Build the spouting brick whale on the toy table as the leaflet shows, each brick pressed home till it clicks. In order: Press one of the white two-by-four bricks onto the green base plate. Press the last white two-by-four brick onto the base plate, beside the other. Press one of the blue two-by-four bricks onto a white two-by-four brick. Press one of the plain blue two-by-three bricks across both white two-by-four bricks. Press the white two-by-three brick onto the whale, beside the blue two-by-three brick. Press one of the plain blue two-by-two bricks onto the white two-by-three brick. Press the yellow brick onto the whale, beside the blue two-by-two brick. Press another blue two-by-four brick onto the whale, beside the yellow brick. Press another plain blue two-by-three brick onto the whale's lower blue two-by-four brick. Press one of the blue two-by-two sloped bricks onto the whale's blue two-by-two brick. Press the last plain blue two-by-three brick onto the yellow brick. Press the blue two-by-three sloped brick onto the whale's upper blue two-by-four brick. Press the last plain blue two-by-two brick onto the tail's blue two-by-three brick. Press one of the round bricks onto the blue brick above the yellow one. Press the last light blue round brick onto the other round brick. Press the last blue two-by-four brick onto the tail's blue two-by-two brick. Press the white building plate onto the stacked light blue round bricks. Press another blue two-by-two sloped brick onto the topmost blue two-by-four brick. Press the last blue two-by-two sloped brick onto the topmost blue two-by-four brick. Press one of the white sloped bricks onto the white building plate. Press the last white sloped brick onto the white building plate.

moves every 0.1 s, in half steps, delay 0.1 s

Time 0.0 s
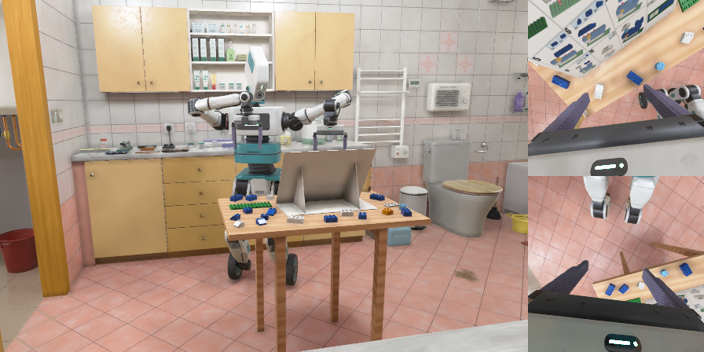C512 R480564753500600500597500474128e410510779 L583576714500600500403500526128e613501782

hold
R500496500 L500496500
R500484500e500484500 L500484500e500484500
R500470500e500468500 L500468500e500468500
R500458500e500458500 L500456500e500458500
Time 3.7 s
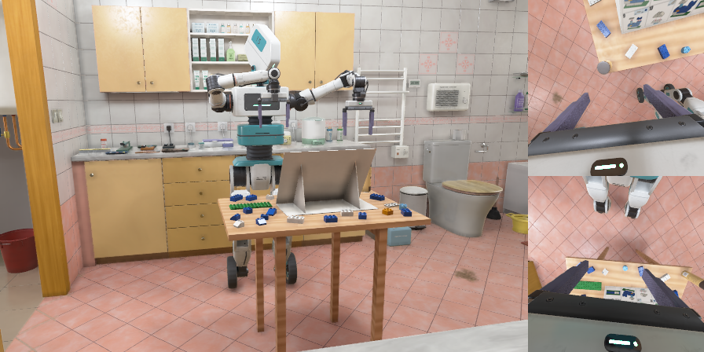C512 R518536745500600500599500513128e441481744 L627548749500600500401500487128e629472822

B537502568
B540503573
L501500502 B542503575
R502500499 L501500502 B542503576
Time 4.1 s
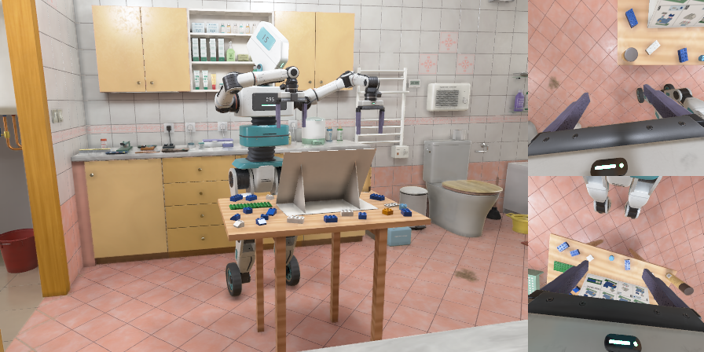C512 R540536735500600500594500534128e465481719 L647548762500600500406500466128e632472834

B541503576
B540503574
B538502569
B534502562
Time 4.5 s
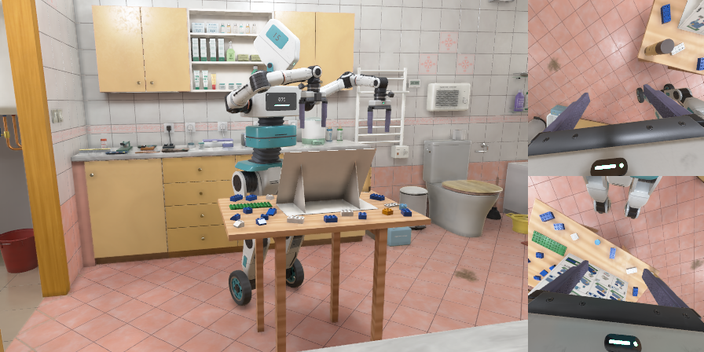C512 R567536730500600500584500555128e498481697 L664548781500600500416500445128e634473848

B530502554
B525501546
R498500501 L499500498 B519501536
B513500525
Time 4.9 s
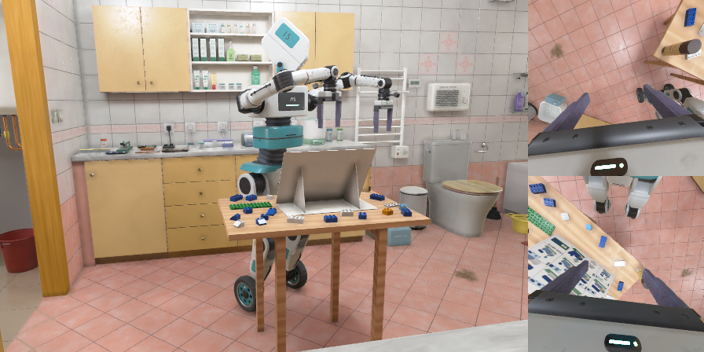C512 R586536730500600500574500567128e525481686 L674548796500600500426500433128e633473857

B507500513
R497498499 L499498498
hold
hold
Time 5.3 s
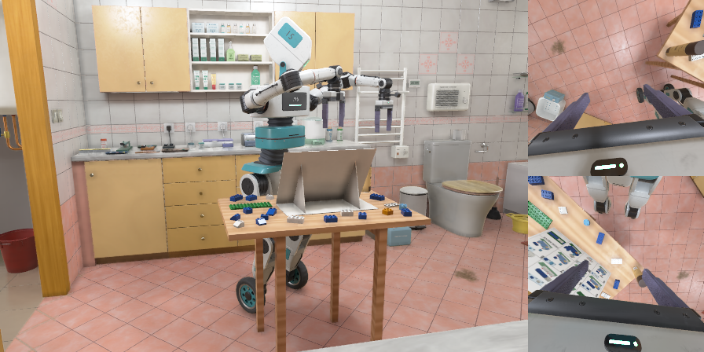C512 R590536730500600500571500570128e533481683 L675548798500600500428500430128e632472860

hold
hold
R503510498500502500460
R509520495500504500460
R513538490500514500460
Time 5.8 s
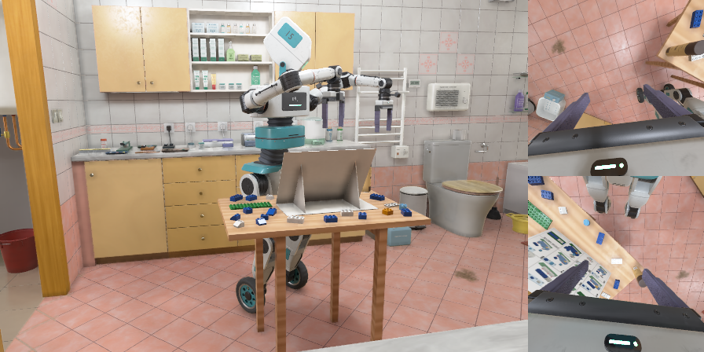C512 R590537730500600500572500569128e532481683 L675548798500600500428500430128e632472860

R515556490500524500500
R517574489500538500460
R519590489500550500460
R521602488500558500473
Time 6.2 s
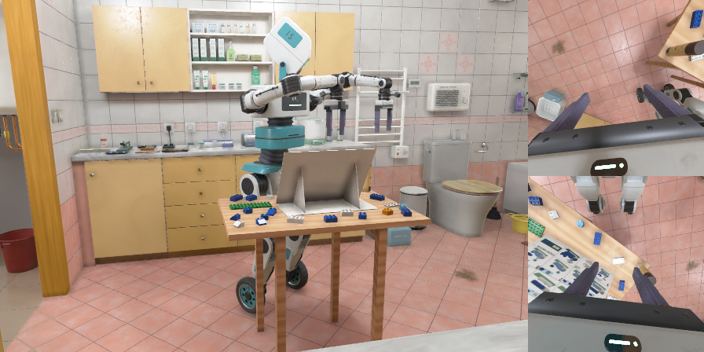C512 R593548728500600500583500555073e534487682 L675548798500600500428500430128e632472860

R522608486499562498500
R522612486499562498500
R520612487499562498500
R522612486501564497500
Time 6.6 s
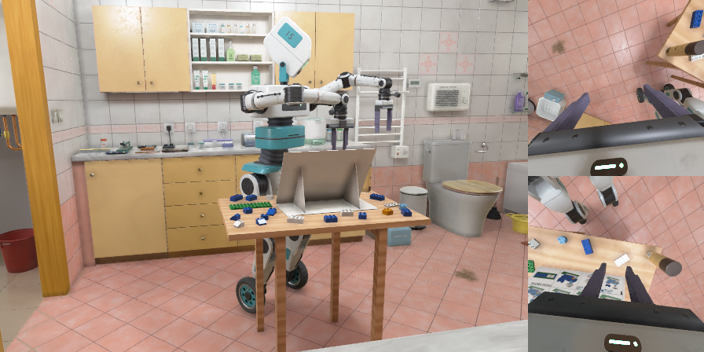C512 R597572725499600500599501512046e536498683 L675548798500600500428500430128e632472860

R522610486501564497500
R520604487500560500500
R518594488500554500500
R517576490499544498500
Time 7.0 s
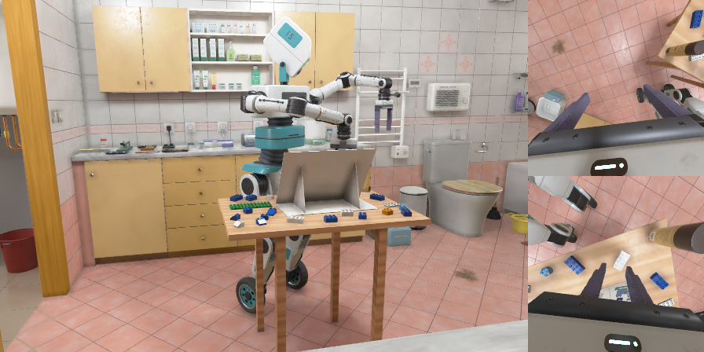C512 R602596722499600500594501465046e539511685 L675548798500600500428500430128e632472860

R513560490499534498500
R509540495499522498500
R503524498499514498500
R502510499
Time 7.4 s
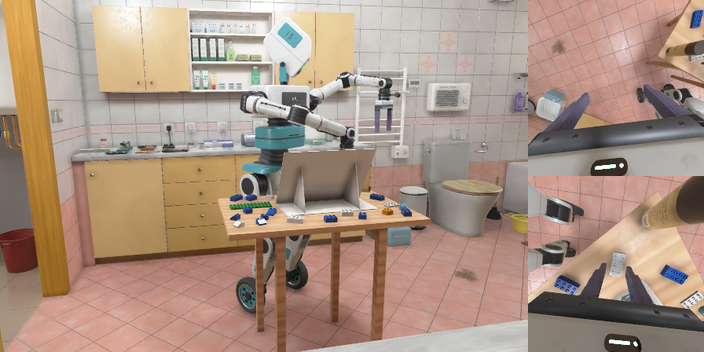C512 R605610720499600500581500441046e541519689 L675548798500600500428500430128e632472860

hold
hold
hold
R503508501
R504520500
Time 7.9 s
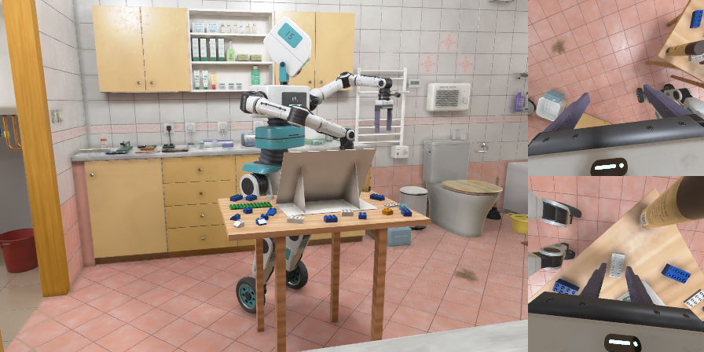C512 R605612720500600500579500439046e541520689 L675548798500600500428500430128e632472860

R503528501
R500530500
R500524500
R500516500500500500460
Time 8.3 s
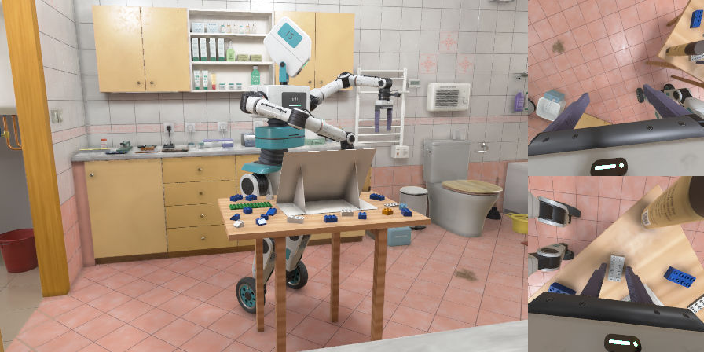C512 R605617720500600500579500439046e541523691 L675548798500600500428500430128e632472860

R500508500500500500460
R500502500500500500460
hold
hold
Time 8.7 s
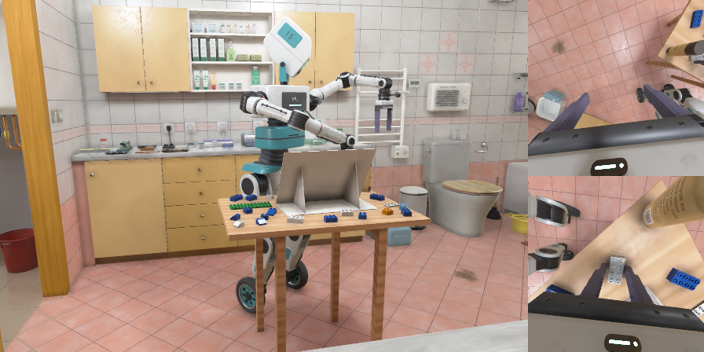C512 R605619720500600500579500439046e541525692 L675548798500600500428500430128e632472860

R500500500500500500469
R500498500
R500486500
R498474501
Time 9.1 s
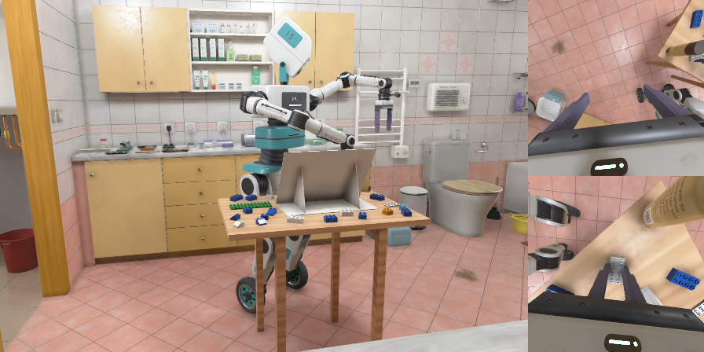C512 R605619720500600500579500439030e541525691 L675548798500600500428500430128e632472860

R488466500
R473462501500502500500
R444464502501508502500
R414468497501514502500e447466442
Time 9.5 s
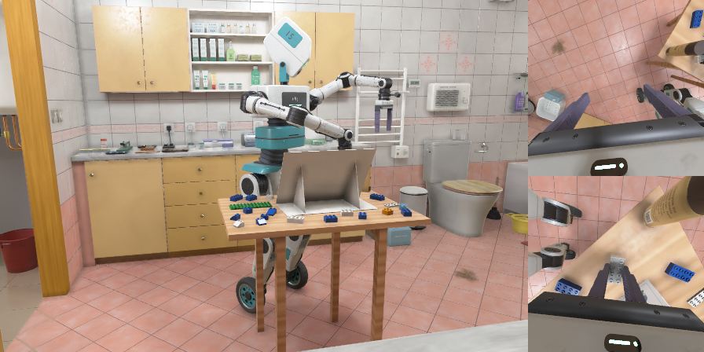C512 R601611720501600500579499438030e539520688 L675548798500600500428500430128e632472860

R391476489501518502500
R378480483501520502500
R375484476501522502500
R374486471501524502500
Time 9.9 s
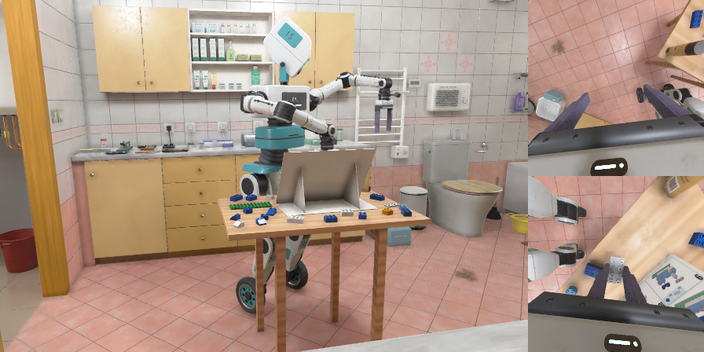C512 R577606718501600500569499428031e524514674 L675548798500600500428500430128e632472860

R376488466501524502500
R375492460499522503500
R378494453499522503500e373480472
R380496448499522503500
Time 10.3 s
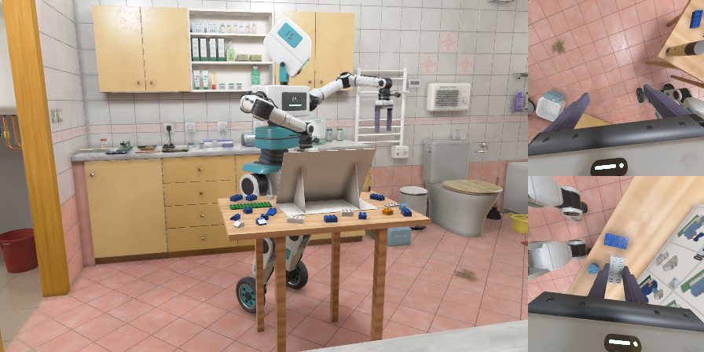C512 R550603710501600500556499417030e499511664 L675548798500600500428500430128e632472860

R384498443501522502500
R385500438501522502500
R390502433499522503500
R392506429499522503500
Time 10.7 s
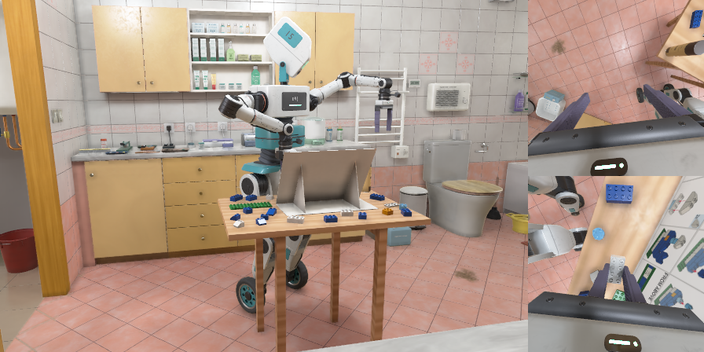C512 R524602698501600501541500409030e465508665 L675548798500600500428500430128e632472860

R397514425499522503500
R404520423499522503500
R421528427499520503500
R444534440498516501500
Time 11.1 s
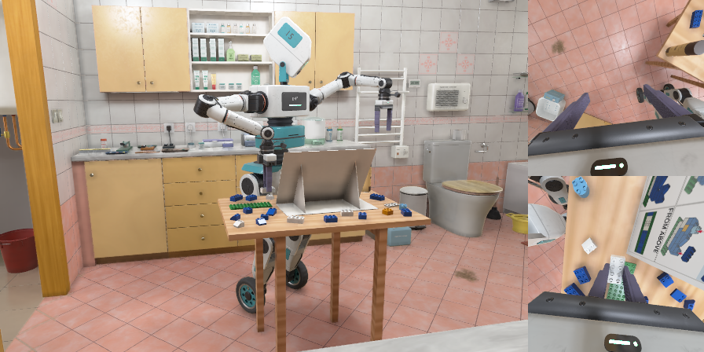C512 R503606682500600501525501403030e436507679 L675548798500600500428500430128e632472860

R467534461498510501500
R485528481498506501500
R496514493
R500504500
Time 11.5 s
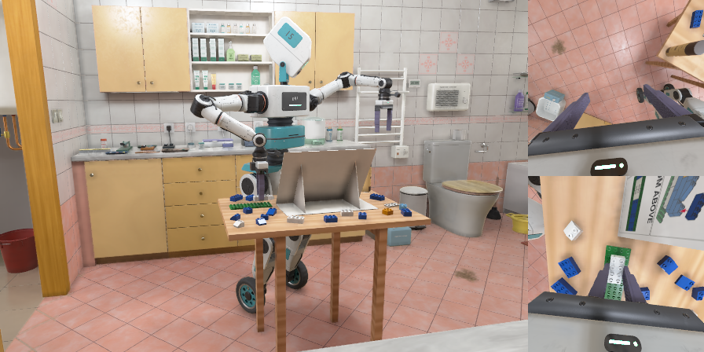C512 R496613674500600500518500402030e432507683 L675548798500600500428500430128e632472860

hold
hold
R500510500
R501520502
R500522500
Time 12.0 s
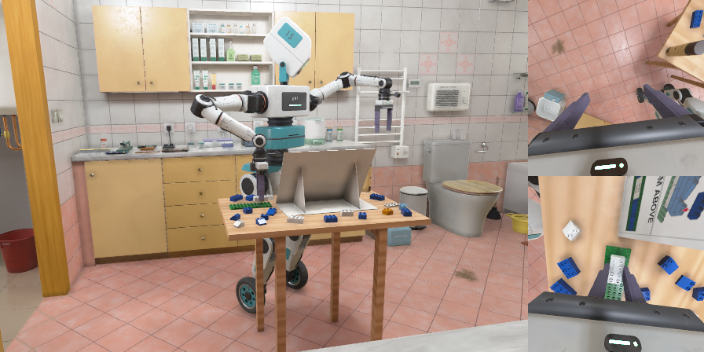C512 R496614674500600500518500402030e433507682 L675548798500600500428500430128e632472860

R500518500
R501516502502500499500
R501520502
R499526503
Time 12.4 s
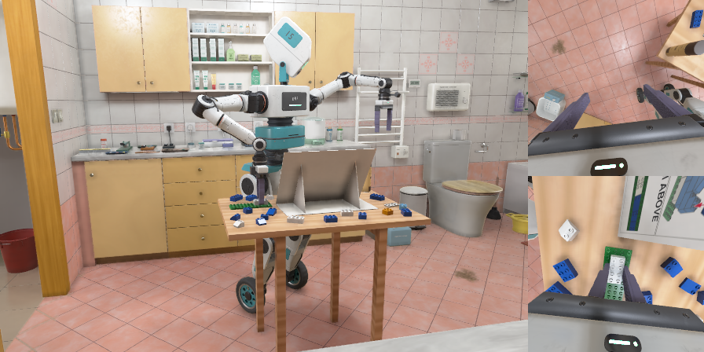C512 R496617674500600500518500402030e434508681 L675547799500600500428500430128e632472859

R498532505
hold
R501502497500500500500
hold
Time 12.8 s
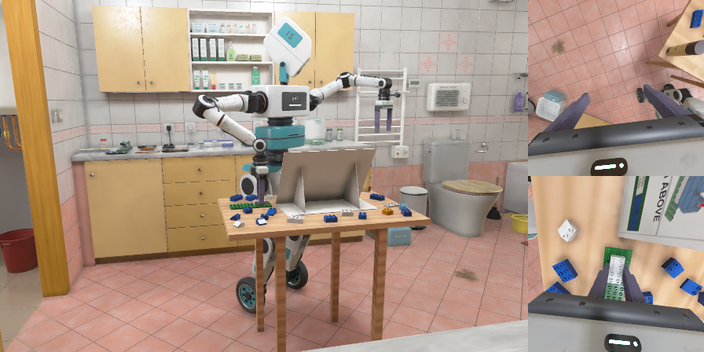C512 R496618675500600500519500402030e435508680 L675548799500600500428500430128e632472859

hold
hold
hold
hold
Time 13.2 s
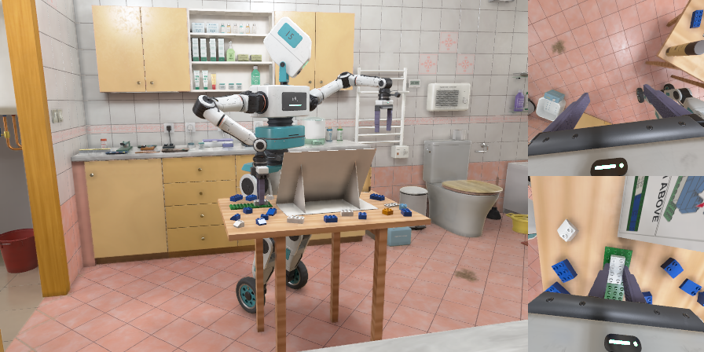C512 R496618674500600500519500402030e435508680 L675548798500600500428500430128e632472860

R500502500500500500516
hold
hold
hold
R500498500
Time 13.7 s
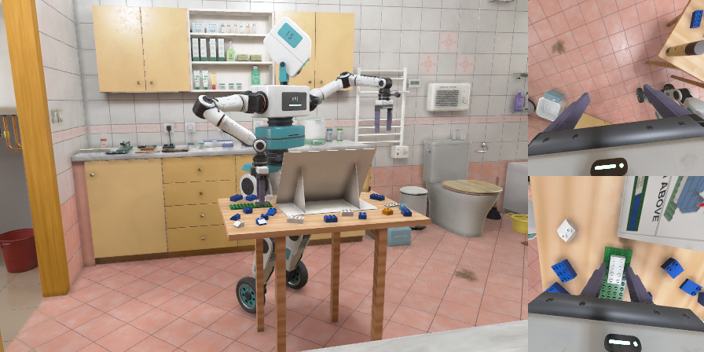C512 R496618674500600500519500402046e435508680 L675548798500600500428500430128e632472860

R500488500
R499476498
R495456496500502500500
R492436490
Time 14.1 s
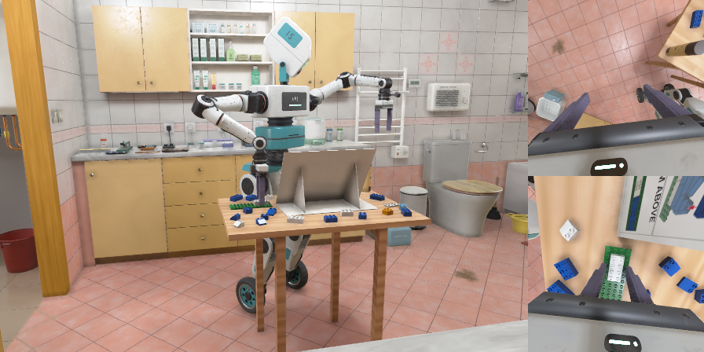C512 R496614674500600500518500402046e434507682 L675548798500600500428500430128e632472860

R482426471500506500500
R473428451500512500500
R467438432500516500500
R468452417500516500500
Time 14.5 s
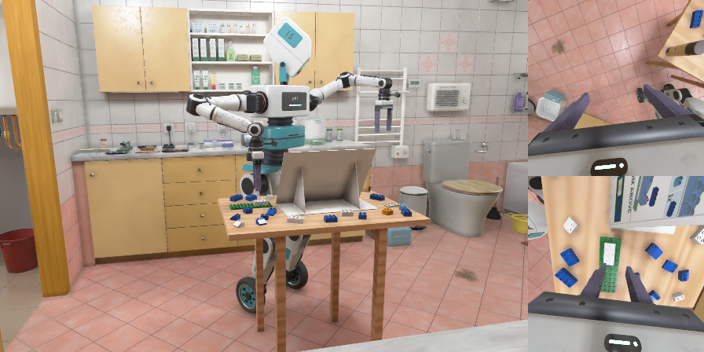C512 R492598666500600500512500401046e426506689 L675548798500600500428500430128e632472860

R474466407501514502500
R483478404501514502500
R499488400498514501500
R513498399498514501500
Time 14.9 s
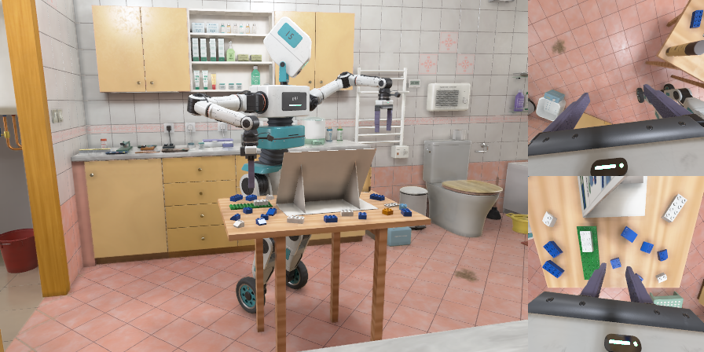C512 R487591646500600501501501400046e426505689 L675548798500600500428500430128e632472860

R529510404498516501500
R546518410497516499500e574498440
R563524424497514499500e586498441
R576528435498514501500e595500445
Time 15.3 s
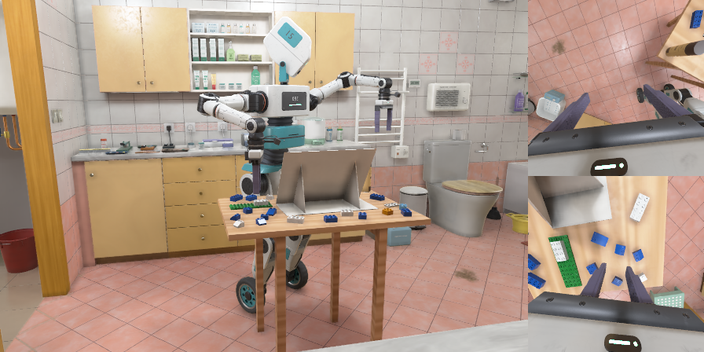C512 R494594625500600501489501401046e440505677 L675547798500600500428500430128e632472860

R584532449498514501500
R590534459497516499500
R590538473497516499500
R592540484497514499500
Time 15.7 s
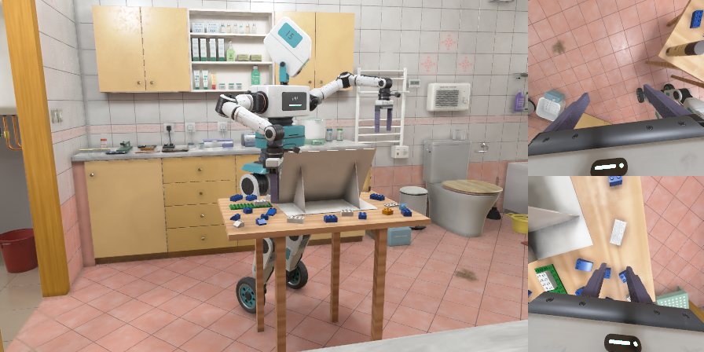C512 R513601615500600501478501403046e461507666 L675548798500600500428500430128e632472860

R582540491497512499500
R564538496498510501500
R538532499500508500500
R517524502499504498500
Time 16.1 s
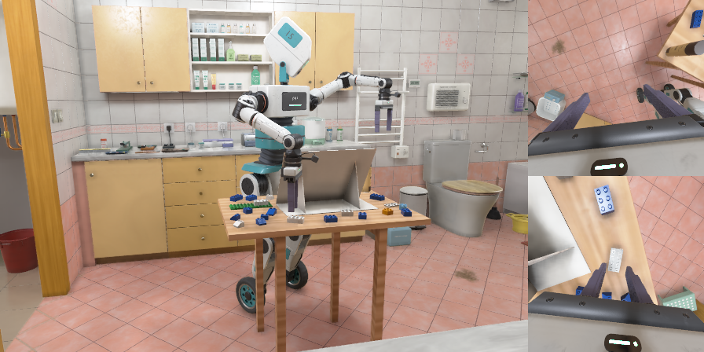C512 R529609613499600500469500405046e480513663 L675548798500600500428500430128e632472860

R504514500
hold
hold
hold
R503508501500502500500
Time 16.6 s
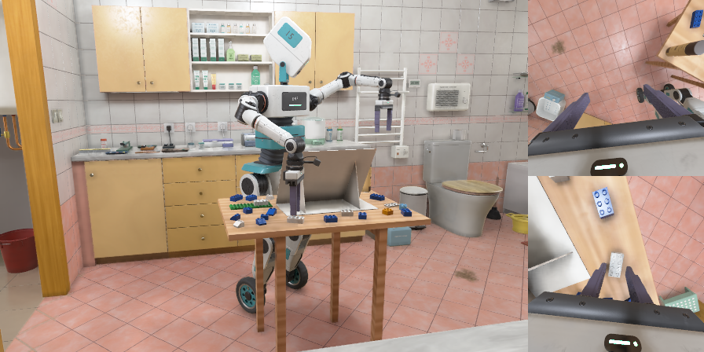C512 R530612613500600500468500405046e482515663 L675548798500600500428500430128e632472860

R504520500
R504528500
R503530501
R500524500
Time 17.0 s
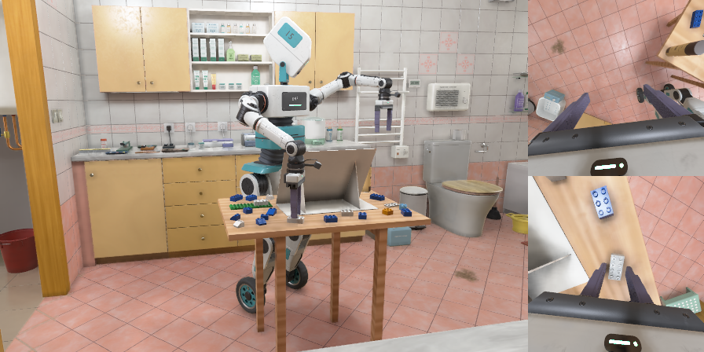C512 R531616613500600500467500406046e485517664 L675548798500600500428500430128e632472860

R500516500
R500506500
hold
hold
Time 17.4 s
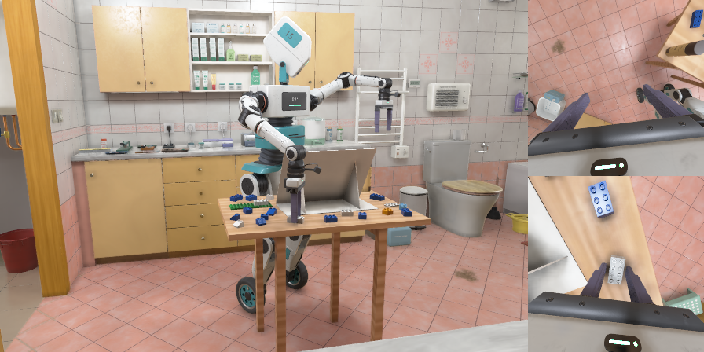C512 R531619613500600500467500405046e486519664 L675548798500600500428500430128e632472860

R499500498500500500460
R500500500500500500460
R500500500500500500460
hold
R500500500500500500464
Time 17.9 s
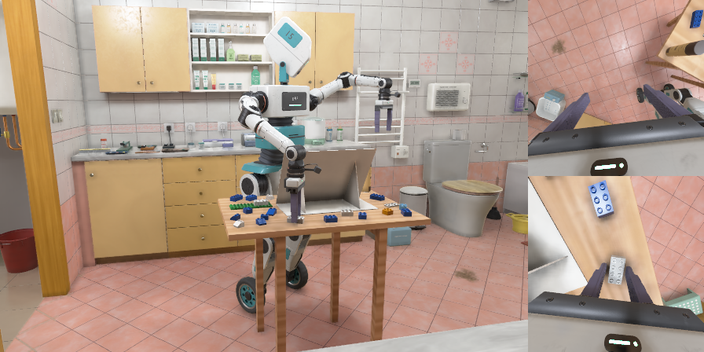C512 R531619613500600500467500405036e486519664 L675548798500600500428500430128e632472860

hold
R500498500
R500490500
R497480499
R495470498
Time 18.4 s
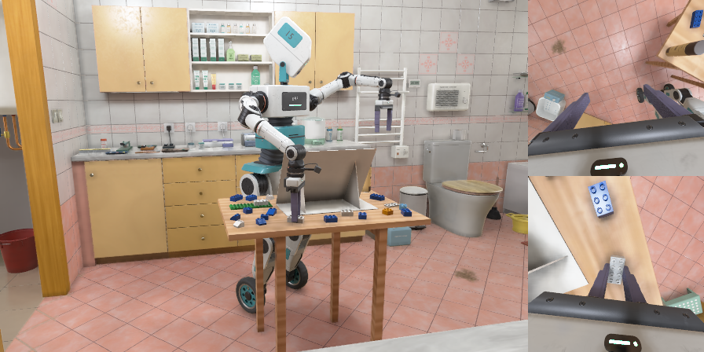C512 R531618613500600500467500405030e486519664 L675548798500600500428500430128e632472860

R487464498
R463466495500496500500
R436472492500492500500
R415478495500488500500
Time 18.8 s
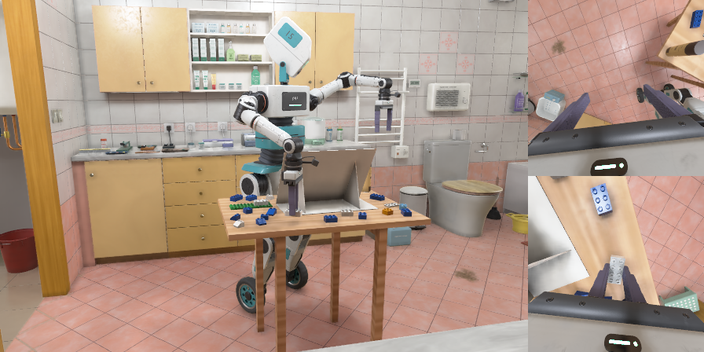C512 R527611612500600499468499405030e479514663 L675548798500600500428500430128e632472860

R405480502503486501500
R402484513503484501500
R402486522500484500500
R405488535500484500500
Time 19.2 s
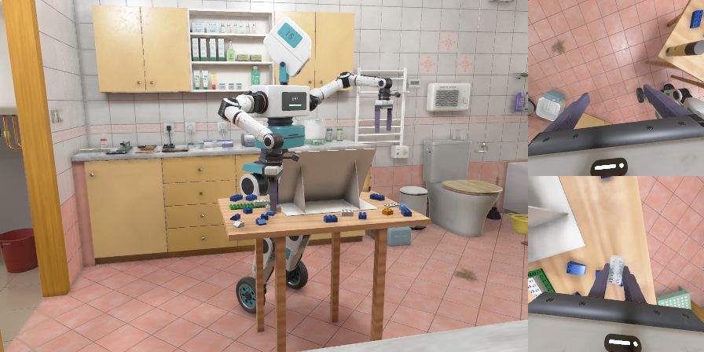C512 R507607613500600500479500402030e462510666 L675548798500600500428500430128e632472860

R410490548501484502500
R422494562501484502500
R431496573502486499500
R444498584502486499500
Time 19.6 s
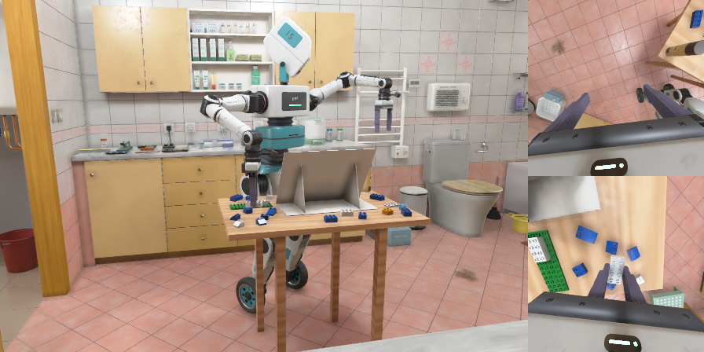C512 R487605623500600499491499400030e441507676 L675548798500600500428500430128e632472860

R455498591503484501500
R471502596503484501500
R485506600503484501500e452498554 Le500500500
R495508603501484502500
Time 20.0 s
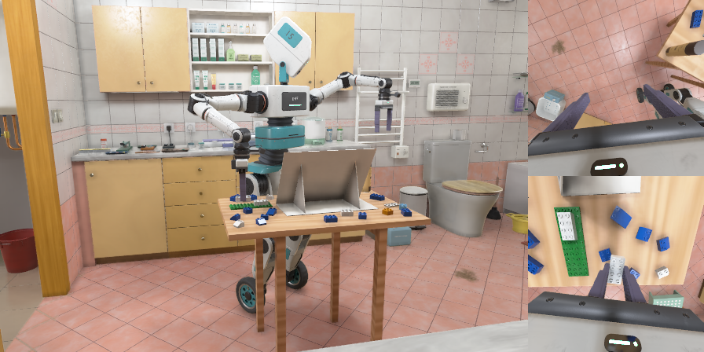C512 R477604643500600499503499400030e426505689 L675548798500600500428500430128e632472860

R507510599502486499500
R513514589502486499500
R516516571502488499500
R512516546503492501500
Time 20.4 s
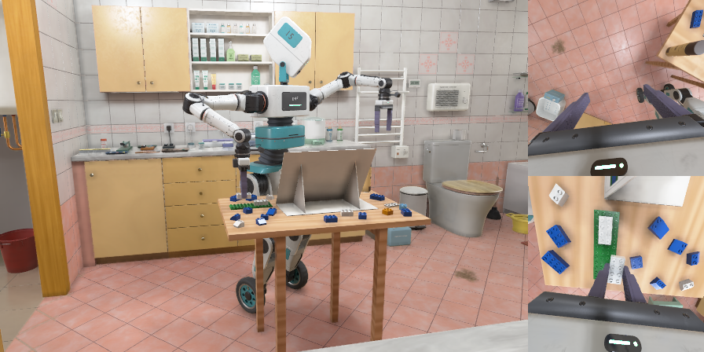C512 R478607664500600499514499401030e420504697 L675548798500600500428500430128e632472860

R509514525
R504508511500498500500
hold
hold
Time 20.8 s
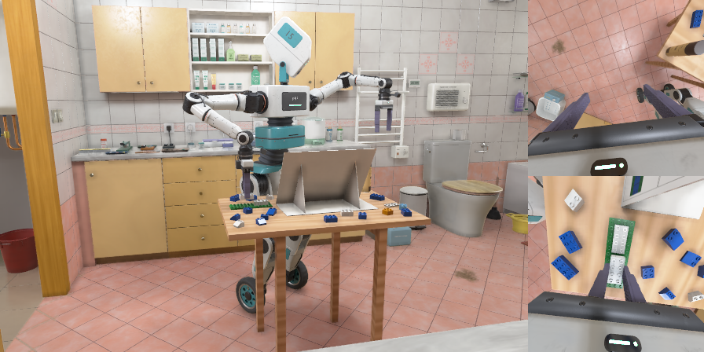C512 R480609671500600500518500402030e420504696 L675548798500600500428500430128e632472860

hold
hold
hold
R502514499
R502526499
